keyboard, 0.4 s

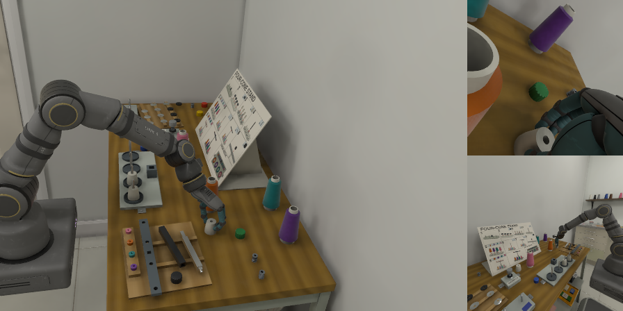R 10 752 897, 0 100 0, 86 0 -51, 22, tips 13 23 104, 18 58 105, 3 59 105. Base. Camera 780, 5 51 86, 100 -10 0

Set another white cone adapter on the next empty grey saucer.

> a3 r31 w3 q2 x15 index -1 -1 0
